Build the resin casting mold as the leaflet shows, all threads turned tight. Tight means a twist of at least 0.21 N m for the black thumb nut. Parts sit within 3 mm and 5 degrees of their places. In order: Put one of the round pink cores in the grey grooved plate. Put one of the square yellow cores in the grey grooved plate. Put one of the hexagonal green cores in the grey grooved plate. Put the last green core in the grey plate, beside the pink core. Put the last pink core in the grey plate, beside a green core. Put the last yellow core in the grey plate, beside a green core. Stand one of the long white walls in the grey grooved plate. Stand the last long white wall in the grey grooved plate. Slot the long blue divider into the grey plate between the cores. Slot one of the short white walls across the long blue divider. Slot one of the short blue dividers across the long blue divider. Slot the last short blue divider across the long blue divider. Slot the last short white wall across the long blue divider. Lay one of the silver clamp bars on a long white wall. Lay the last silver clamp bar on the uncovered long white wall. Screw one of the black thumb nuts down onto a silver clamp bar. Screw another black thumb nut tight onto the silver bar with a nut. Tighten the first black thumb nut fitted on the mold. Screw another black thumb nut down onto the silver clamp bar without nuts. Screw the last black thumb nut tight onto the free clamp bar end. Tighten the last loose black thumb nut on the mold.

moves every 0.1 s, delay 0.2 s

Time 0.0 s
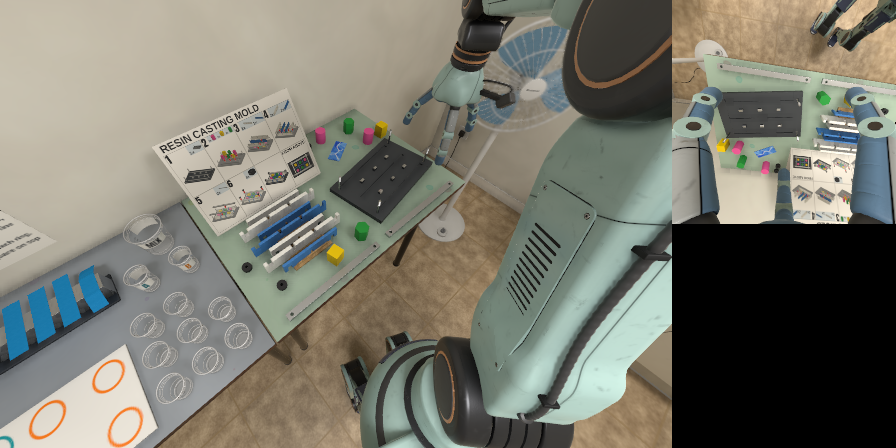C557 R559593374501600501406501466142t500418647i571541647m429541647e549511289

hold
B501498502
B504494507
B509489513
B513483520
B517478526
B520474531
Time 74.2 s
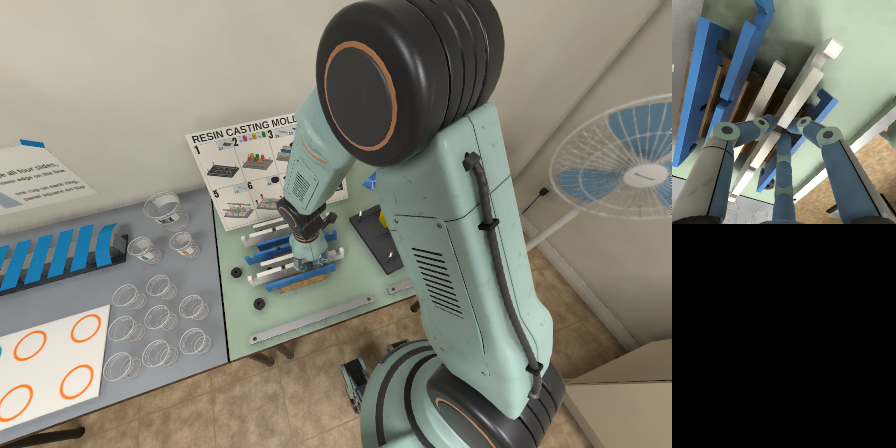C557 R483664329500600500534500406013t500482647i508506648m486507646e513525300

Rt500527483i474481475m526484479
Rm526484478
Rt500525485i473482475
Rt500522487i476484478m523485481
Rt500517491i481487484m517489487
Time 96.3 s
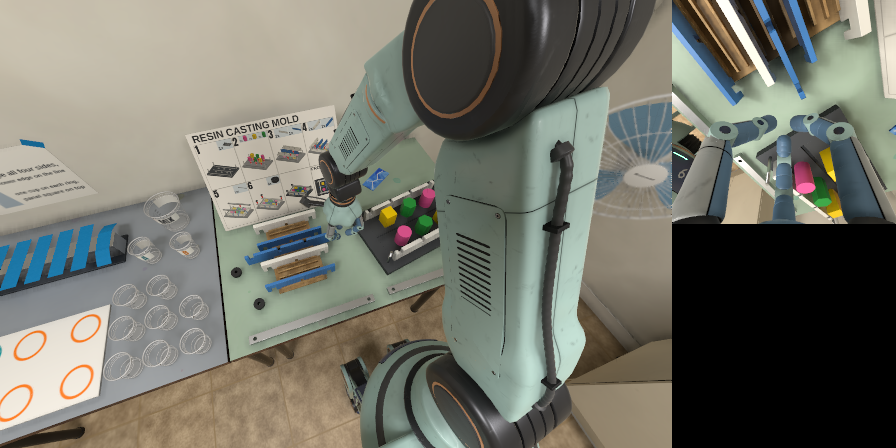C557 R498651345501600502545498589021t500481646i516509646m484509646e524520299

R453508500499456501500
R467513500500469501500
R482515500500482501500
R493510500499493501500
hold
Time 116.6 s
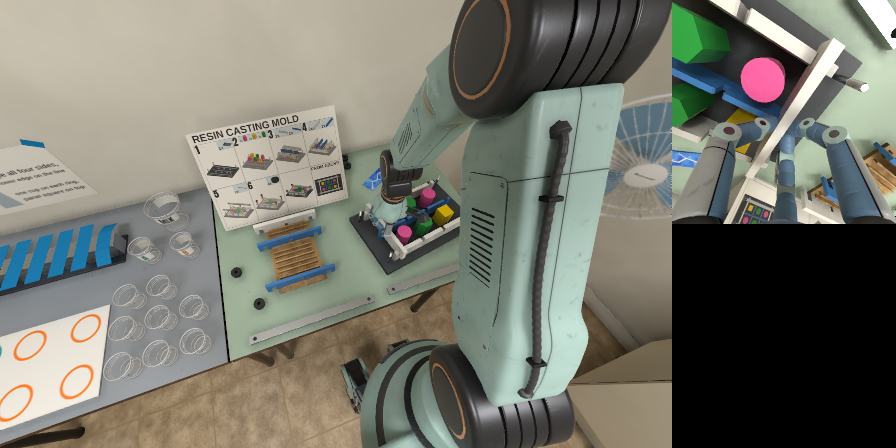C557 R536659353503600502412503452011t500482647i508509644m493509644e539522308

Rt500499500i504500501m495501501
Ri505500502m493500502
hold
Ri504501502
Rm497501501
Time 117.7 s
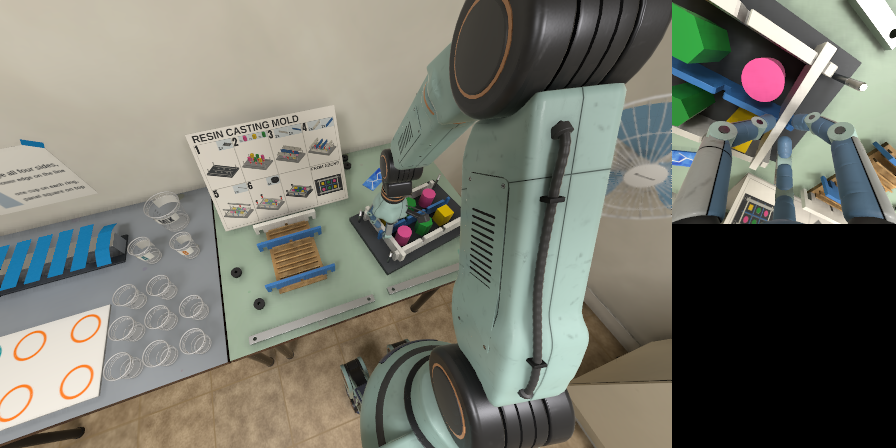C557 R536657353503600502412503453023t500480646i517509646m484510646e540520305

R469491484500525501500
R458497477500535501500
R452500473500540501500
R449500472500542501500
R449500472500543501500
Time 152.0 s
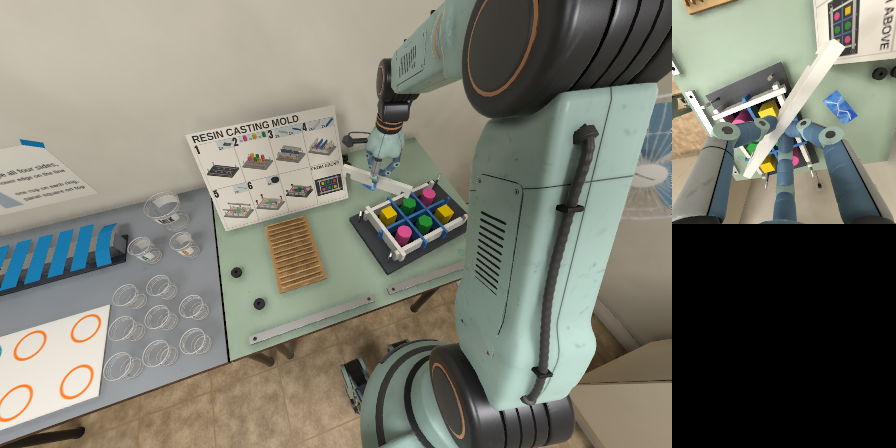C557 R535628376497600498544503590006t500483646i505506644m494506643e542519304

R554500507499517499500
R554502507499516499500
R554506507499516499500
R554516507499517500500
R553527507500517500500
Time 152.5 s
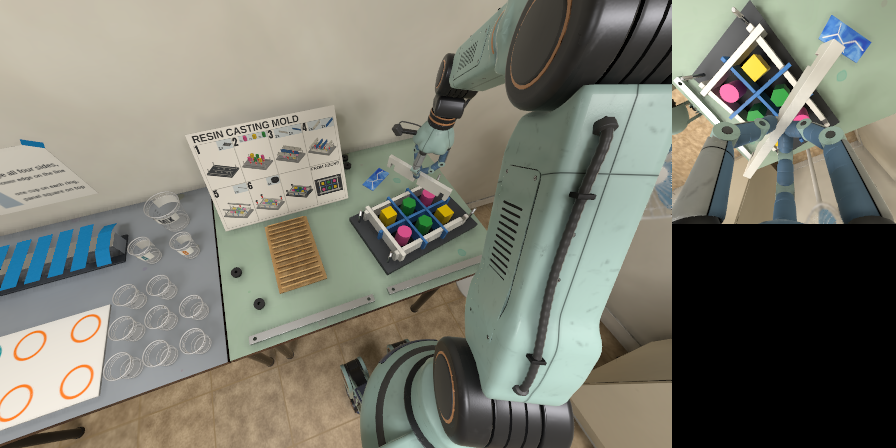C557 R565629380497600498570504571006t500483646i505506644m494506643e553522308

R549538507500515499500
R542542505499513499500
R529534504500509499500
R516522502500505499500
R506510500
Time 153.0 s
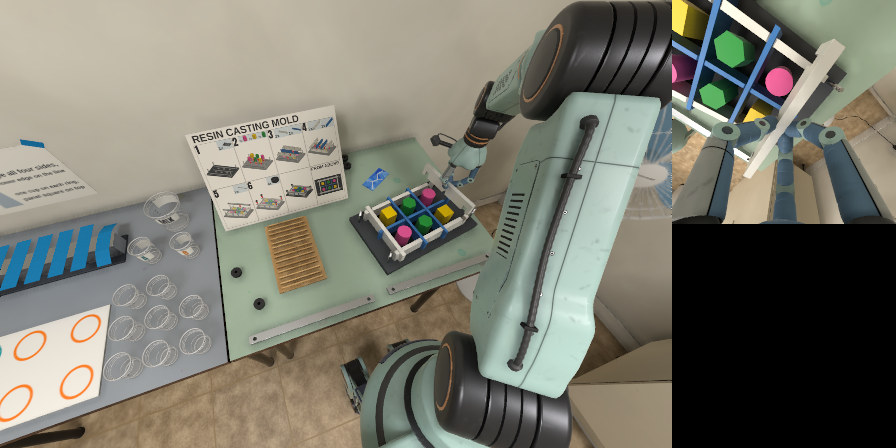C557 R589647383496600497586505550006t500483646i505506644m494506643e566534319

hold
hold
hold
hold
R499502500501499500500
R499505499
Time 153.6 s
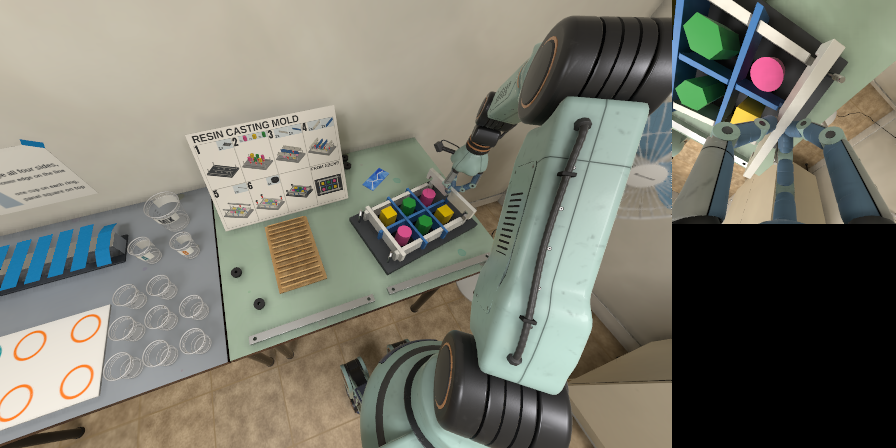C557 R591650383497600497587504549006t500483646i505506644m494506643e567535321

R499510499
R499514500
R500515500
R500514500
R500511500
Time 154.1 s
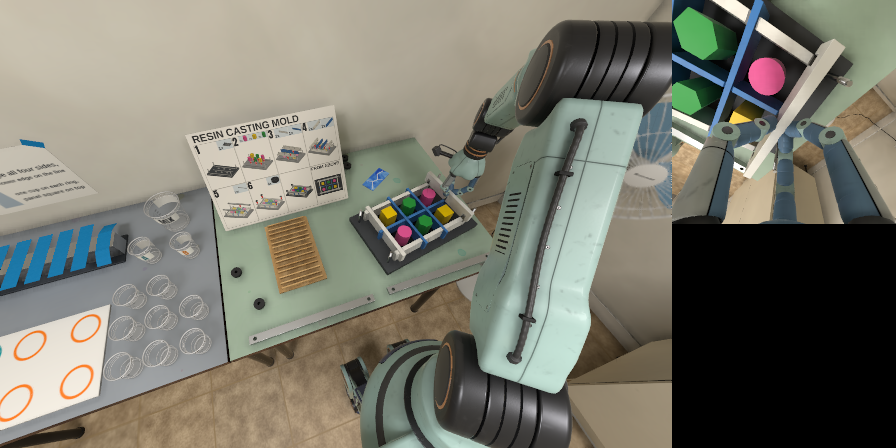C557 R591655383497600498587504550006t500483646i505506644m494506643e568538323

R500507500
hold
R500501500
hold
hold
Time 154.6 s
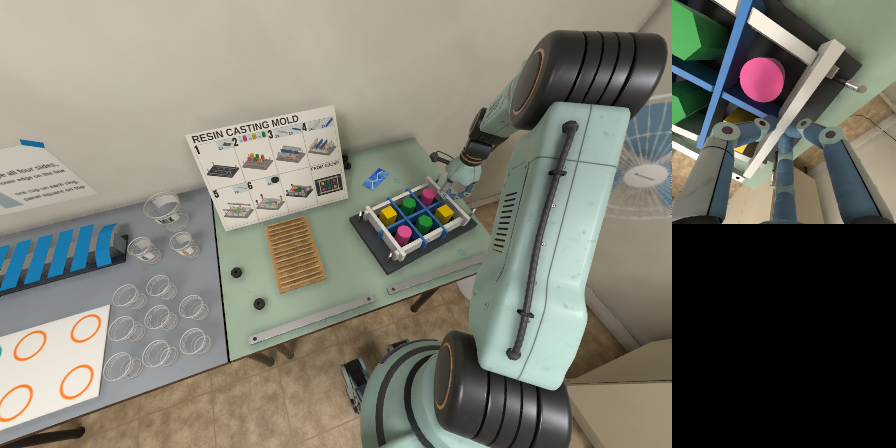C557 R591659383497600498587504550006t500483646i505506644m494506643e568540324

Rt500514493i487490490m512491491
Rt500505498i495497497m504497497
Rt500499500i501501500m499500500
Rt500497500i503502500m497502500
Rt500497500
hold
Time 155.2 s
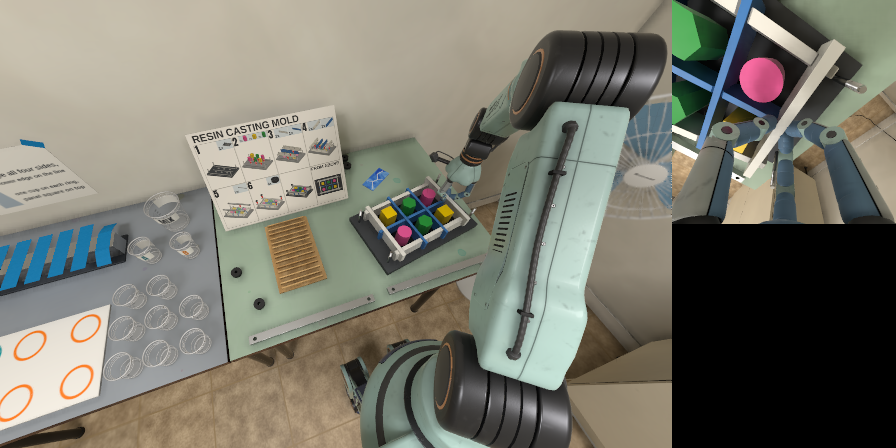C557 R591659383497600498587504550010t500481646i507507644m493507644e568540324

Ri505502501m496501501
Rt500501500i507502502m494502502
Rt500501500i507502502m493502502
Ri505501501m495501502
Ri503500501m496501502
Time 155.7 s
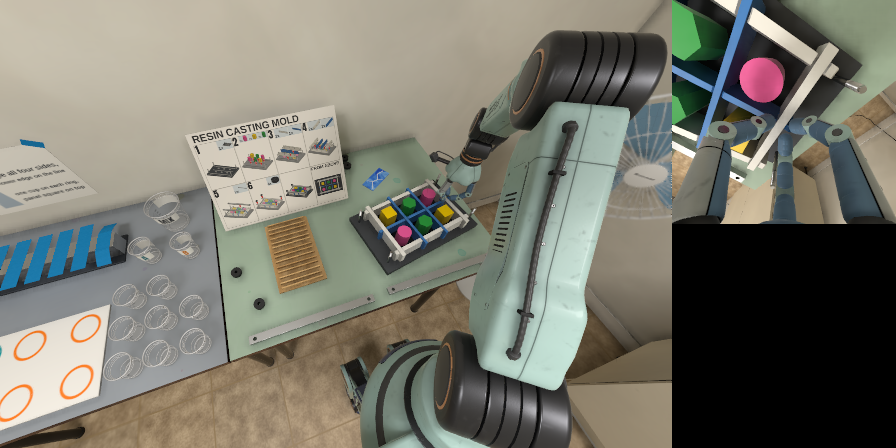C557 R591659383497600498587504550019t500480646i514510646m487509645e568540324

hold
hold
R500492500i501500500m499500500
R499484498500499500500
R497483490500493500500
R495486479501485500500t500494500i506503500m495503500
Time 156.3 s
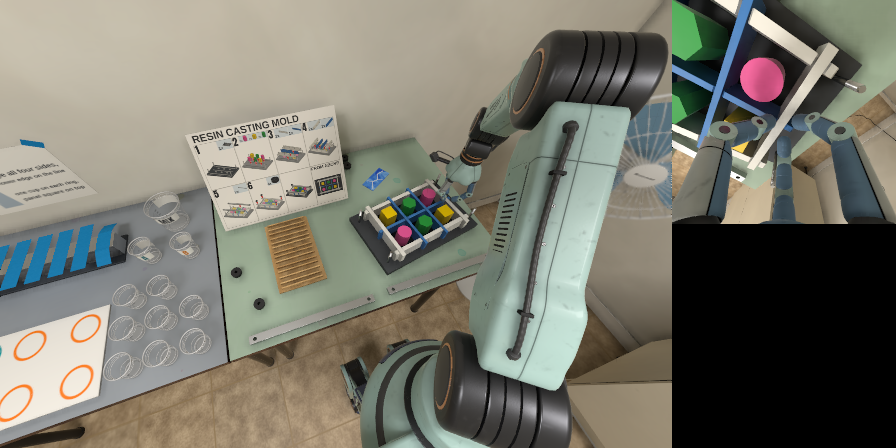C557 R591657383497600498587504550023t500480646i517510646m483510647e567537322

R491492464501474500500t500492500i507504500m493504500
R488497451501466499500
R486499444502461499500
R485500442501459500500
R485503441500458500500
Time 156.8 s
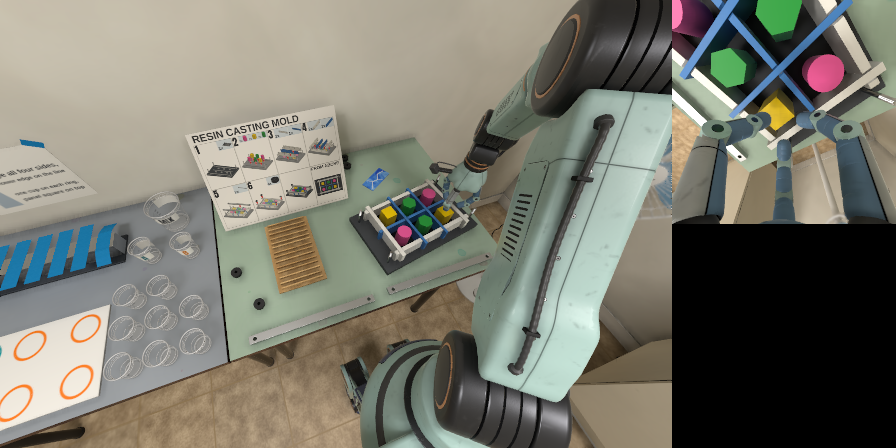C557 R586652365498600499557501582037t500473646i523513646m477513647e563524310

R486509442500459500500
R487522446500461500500
R488533452500465499500
R491531467500476499500
R495521482500487500500
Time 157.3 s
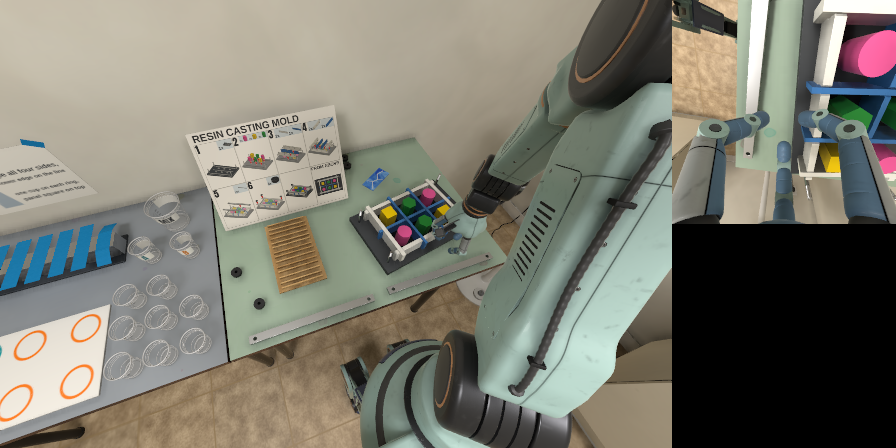C557 R578659335499600500485499599039t500473646i524514646m476514647e561519303

R498511491500494500500
hold
R500501500
hold
hold
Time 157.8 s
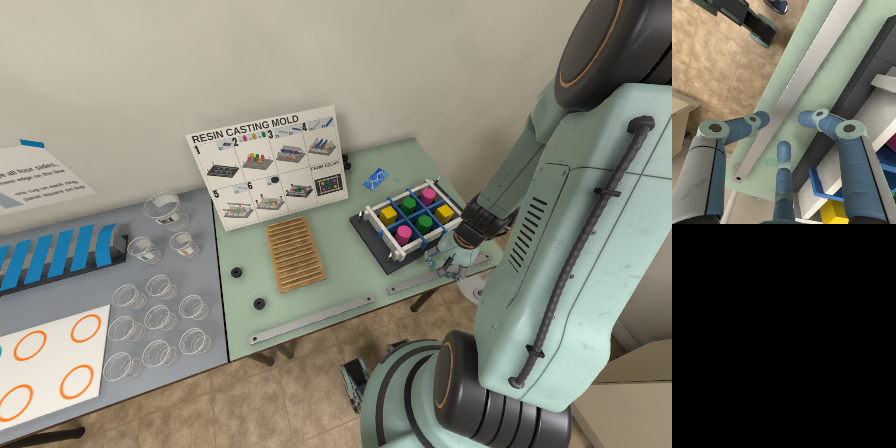C557 R576667327500600501467499594039t500473646i524514646m476514647e562521306

hold
R501503499499499500500
R503507499
R503511499
R501514500
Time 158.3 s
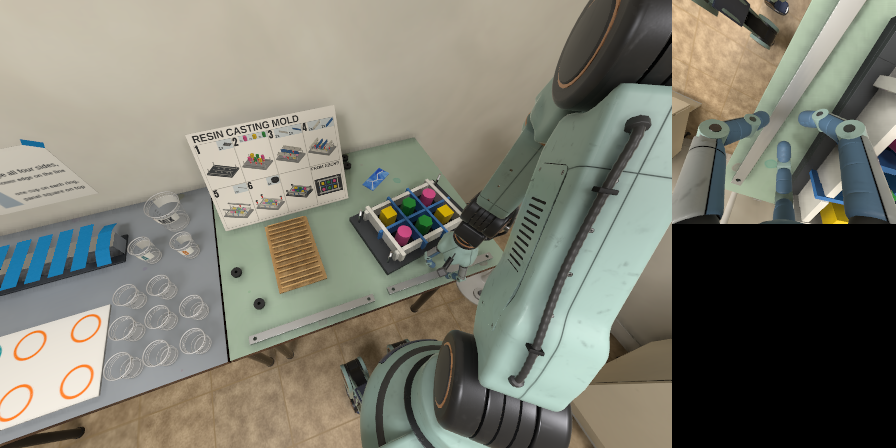C557 R577669327500600500466500594039t500473646i524514646m476514647e563523308

R500513500
R500509500
R500504500500500500500
hold
Rt500504500i496498500m503498500
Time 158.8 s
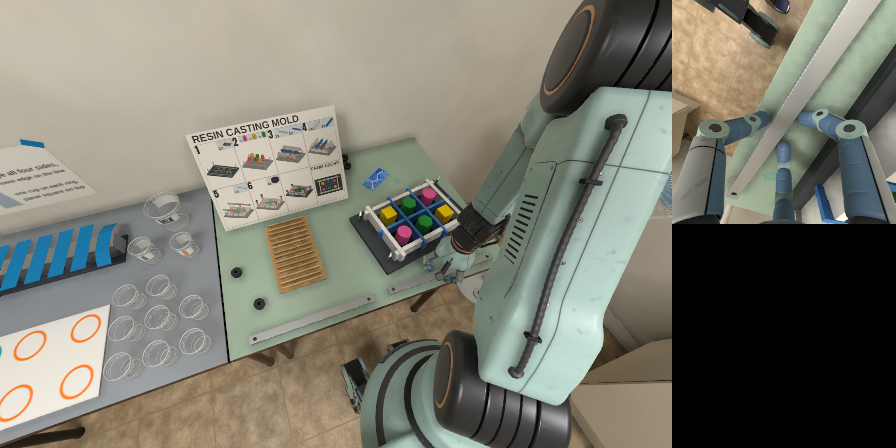C557 R577674327500600500466500594039t500473646i524514646m476514646e565527312

hold
Rt500504500
Rt500504500i496498500m503498500
Rt500499500m503498500
Ri497498500
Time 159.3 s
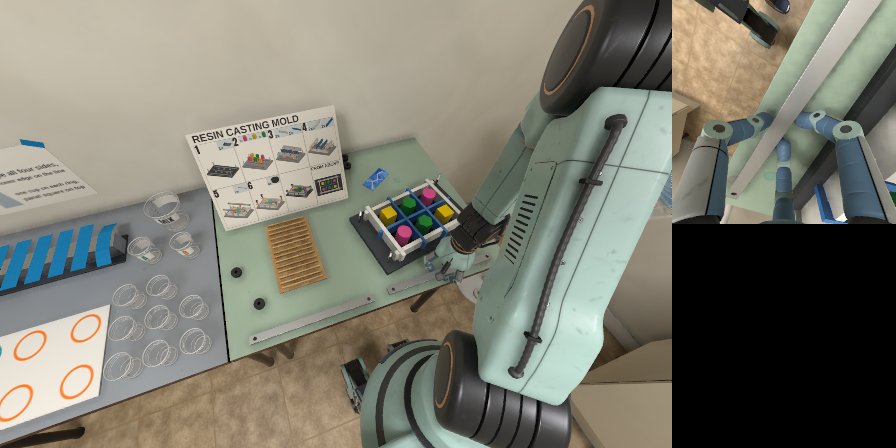C557 R577674327500600500466500594031t500476646i520512646m479512646e565527312

Ri497498500m503498500
hold
Ri497498501m503499501
Ri497498500m499501500
Ri496498500
Ri496497500m498501500
hold
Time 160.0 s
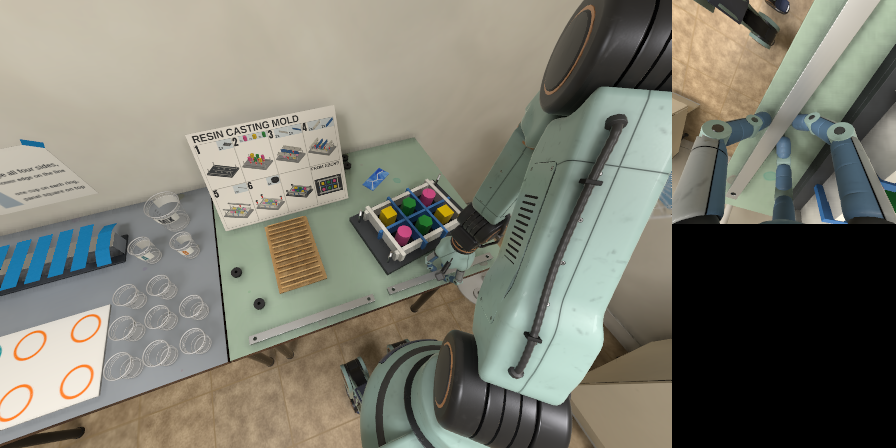C557 R577674327500600500466500594027t500475646i515509646m481510646e565527312

Ri496497500
Ri496497500
Ri496497500
Ri496497500
Ri496497500
Ri496497500
Ri496497500
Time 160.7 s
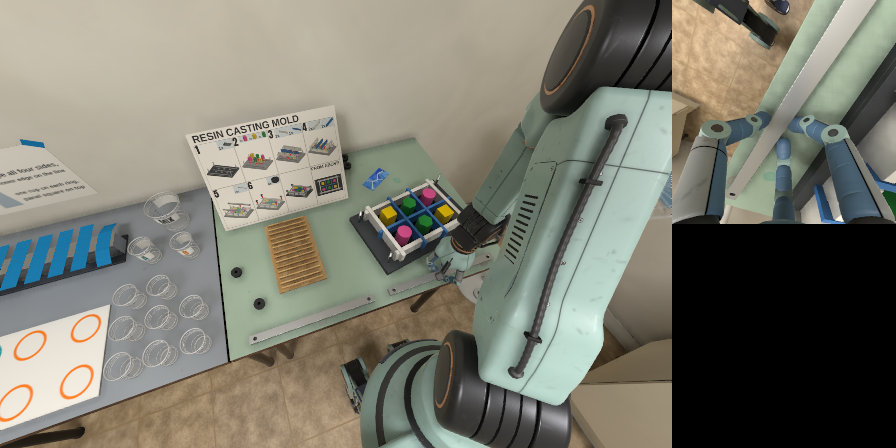C557 R577674327500600500466500594024t500474647i510507647m481511646e565526312

Rt500506498i494495497m506497498
Rt500517493i483488487m519489490
Rt500527487i474483476m529483480
Rt500528485i474481474m526485480
Rt500527486i475481476m522487483
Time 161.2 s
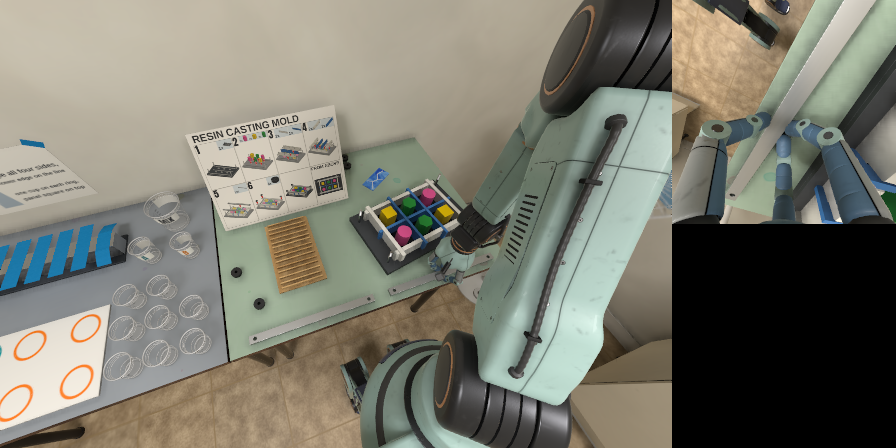C557 R577674326500600500466500594012t500475646i502506644m491506642e565527313

hold
Rm521487484
hold
hold
R500493501
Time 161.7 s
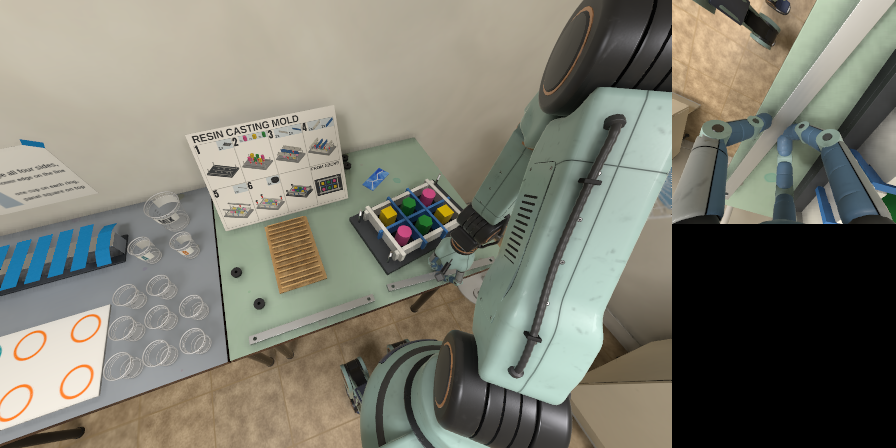C557 R577674326500600499466501594011t500476645i501506644m491506642e565527313

R499484503
R498470508499498500500
R496459515497496499500
R494453528494493497500
R493453541491490496500
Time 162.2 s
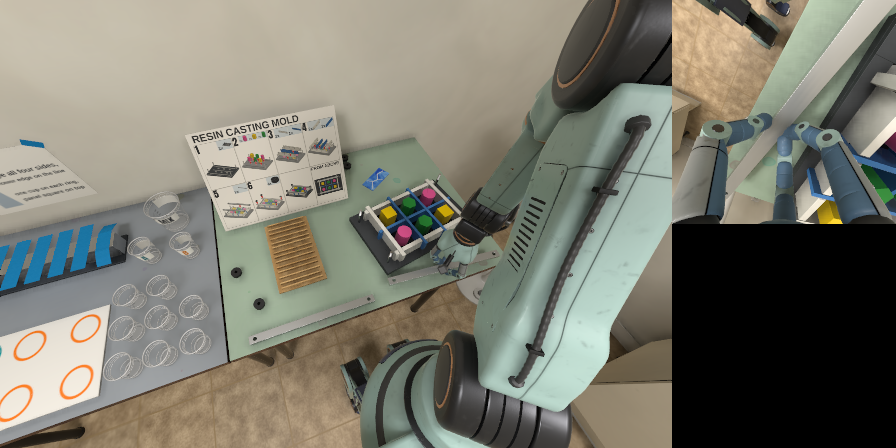C557 R576662330501600498463502593011t500477645i501506644m491506642e560519303

R492465546489488495500
R491482543490489496500
R493499532493492498500
R496510518496496499500
R498510507498498500500
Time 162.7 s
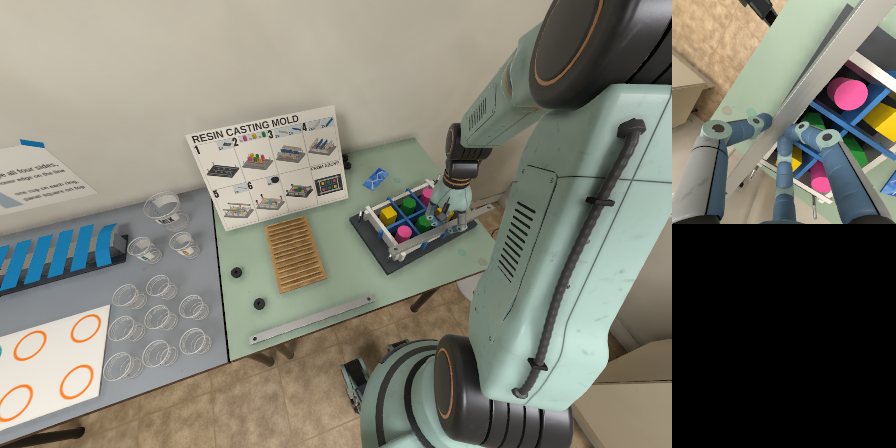C557 R573648350510598482448521583011t500477645i501507644m491506642e553520306

R499504502
R500500500
hold
hold
hold
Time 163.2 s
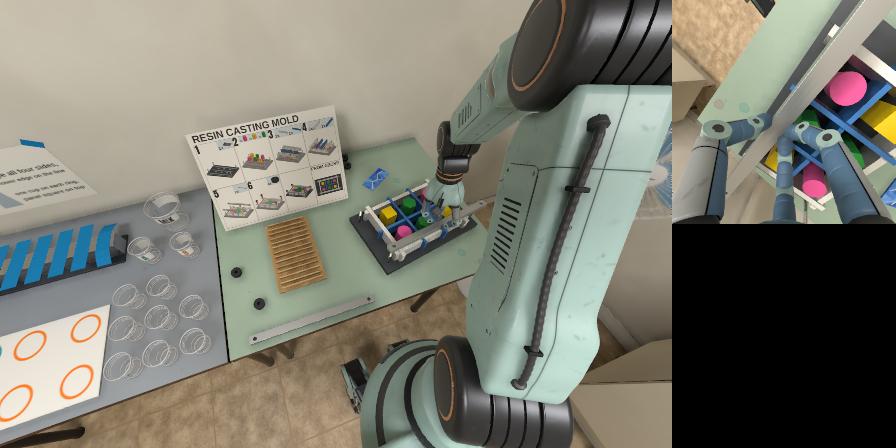C557 R572650352510597480447522582011t500477645i501507644m491506642e553523310

R500500500502500501500t500525487i478481477m520487484
R500500499505499502500t500523489i479482480m519488486
R499501498509499504500t500522489i480483481m517489487
R499501498511499506500t500521490i481483482m517489488
R499501498510499505500i482484483m516490489
R500500499507499503500t500520491
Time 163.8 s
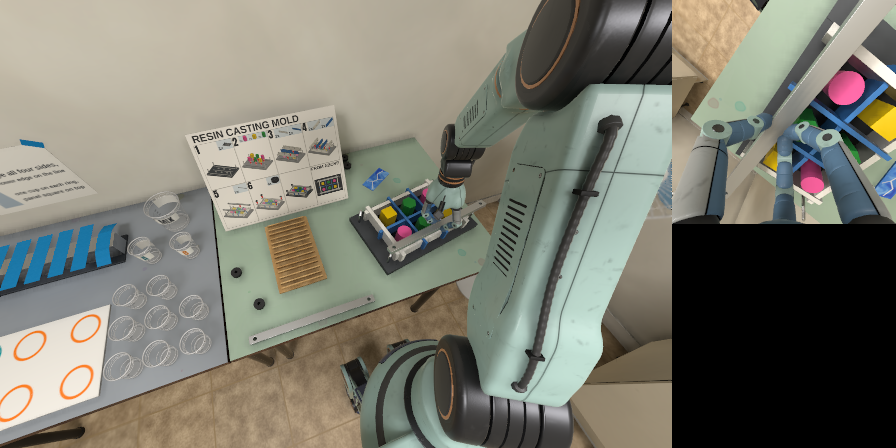C557 R572651352506599490445512583011t500477645i501507644m491506642e554520306

Ri483484484m515490490
hold
hold
hold
Rt500520491
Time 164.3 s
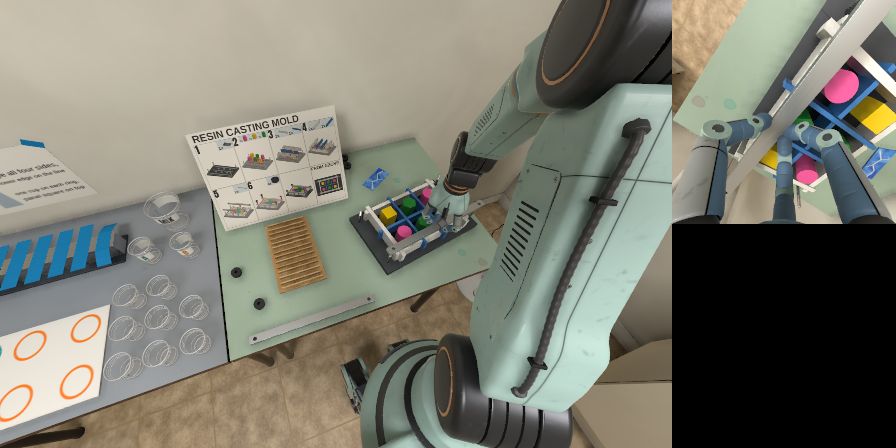C557 R571651352502600498443502582011t500476646i501506644m491506642e555519304

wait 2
R500502500499500499500i483485485
R500505501498500498500m514491490
R500509501
R500512501
R500510500
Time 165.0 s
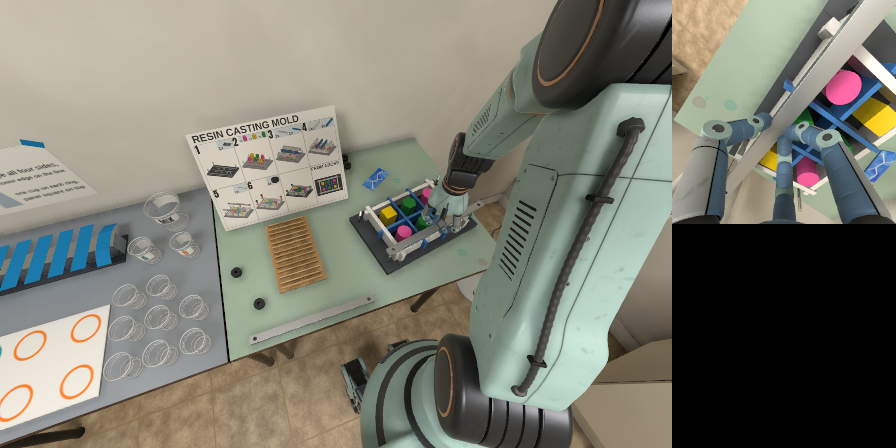C557 R572653352503600497444505582011t500476646i501507644m491506642e555520306

R499506500
R499503500
hold
hold
hold
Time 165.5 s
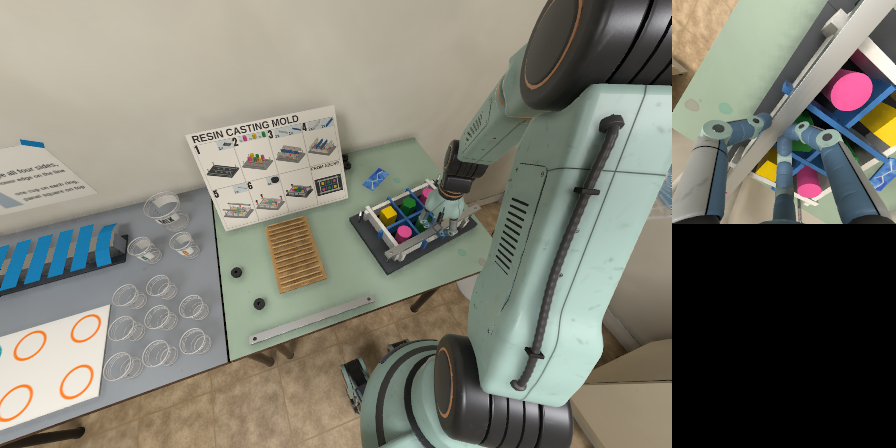C557 R571657352503600497444505582011t500476646i501507644m491506642e555522308

Rt500510496i491492493m508495495
Rt500501500i499500500m501500500
Rt500498500i502501500m498501500
R500500500t500496500i503502500m497502500
Ri503501499
Rt500499500i513505501m494503502
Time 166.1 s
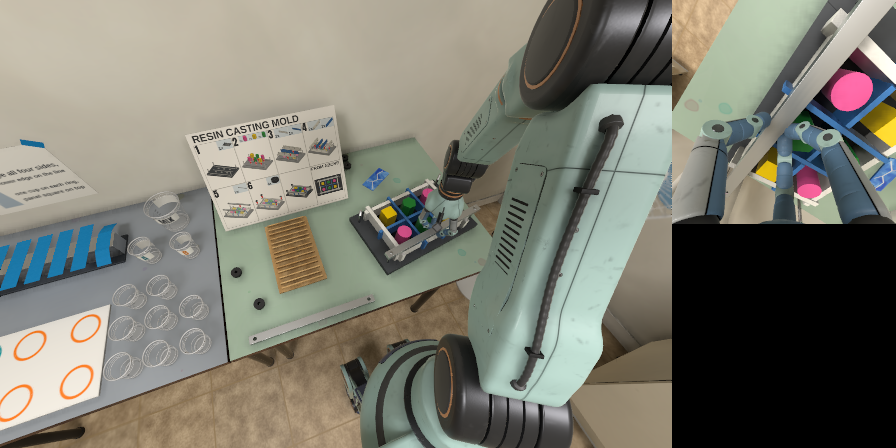C557 R571657352503600497444505582015t500475646i503508645m489507643e555522308

Rt500503500i516505502m493504503
Rm493503503
Ri509503502m494503503
Rm494504503
Ri502500500m494504503
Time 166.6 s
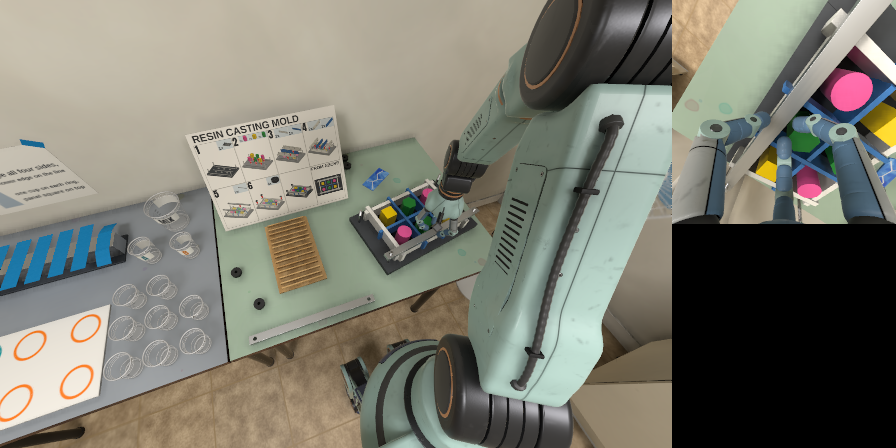C557 R571657352503600497444505582028t500475646i518513646m484509644e555522308

Rm494505503
R500501500
Rm499501500
R500499500
R500492500m501499499
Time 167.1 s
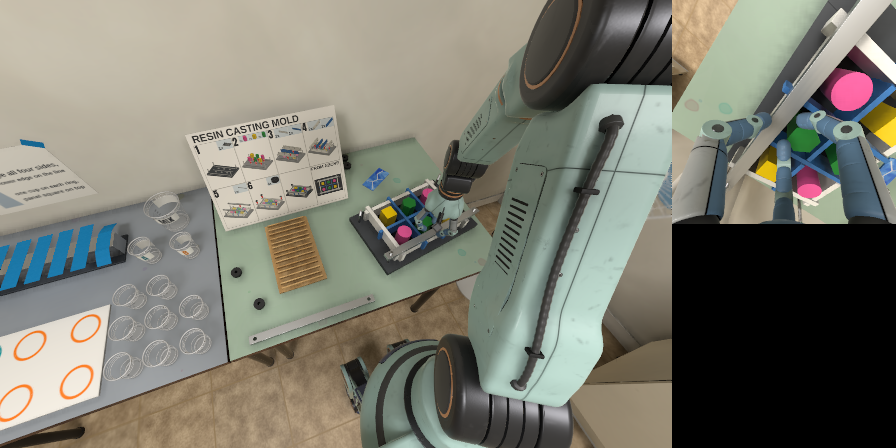C557 R571657352503600497444505582034t500475646i521513646m477513647e555522308

R497485499
R488480496500501500500i501500500
R477479492501502501500t500497500i503501500m498501500
R463486487501503501500
R453494483501503500500
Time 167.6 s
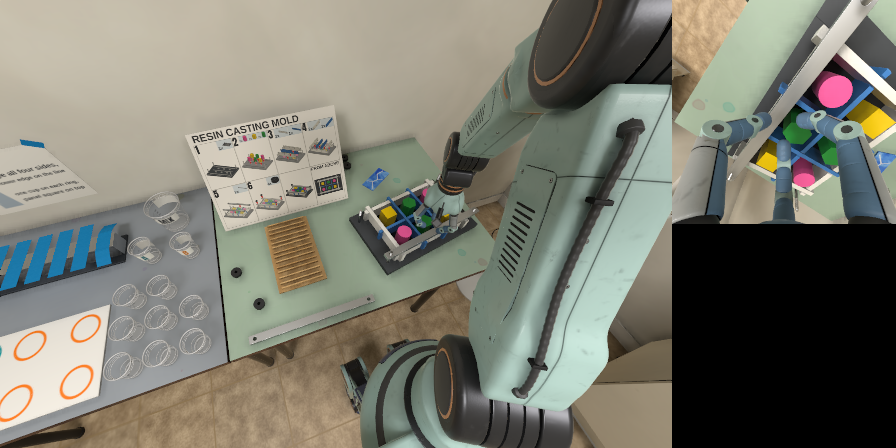C557 R566649350503600497445504583034t500475646i522513646m478512646e552517301

R449499481501504500500
R448500479502504501500
R449500477502504502500
R451500475501504502500
R452500472501504501500
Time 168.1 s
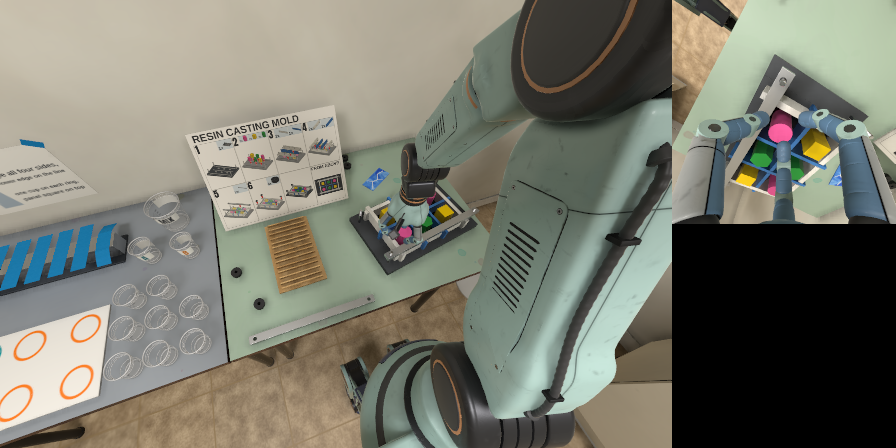C557 R539648340503600501451501587039t500472646i524514646m476513646e542512292

R454500471501504501500
R455500468501504502500
R457500465501504502500
R459500463501504502500
R460502460501504502500
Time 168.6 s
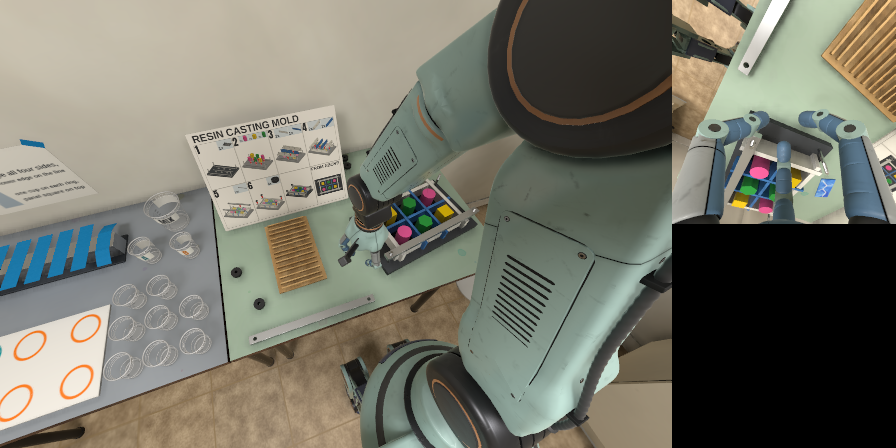C557 R513647323501600503458498591039t500472646i524514646m476513646e535510283

R462510458501504501500
R464520458501504501500
R468529464501503501500
R475534469501503501500
R480533474
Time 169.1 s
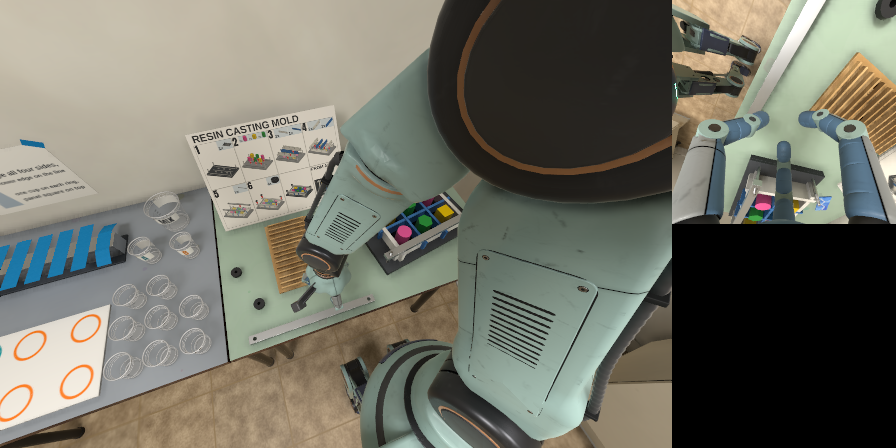C557 R493655302501600507464494593039t500472646i524514646m476513646e522512281

R487526482499501502500
R493517490
R498508496500501501500
hold
hold
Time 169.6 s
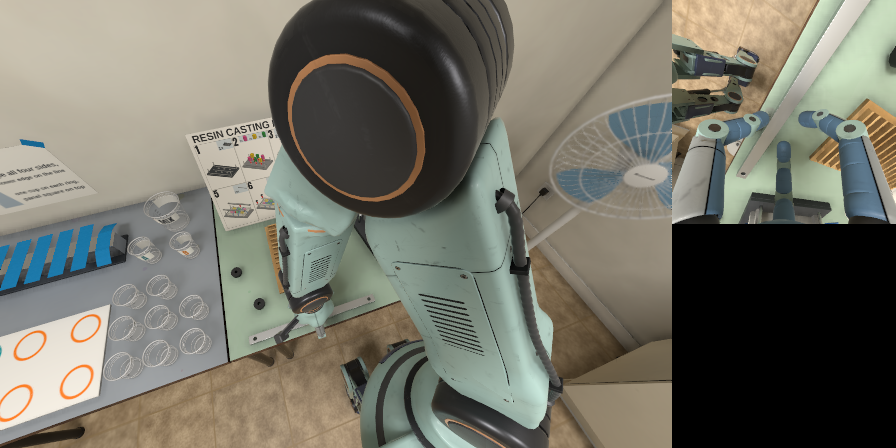C557 R487667293499600507467493594039t500472646i524514646m476513646e508520285

R500499500
hold
R500500500
hold
hold
R497503501
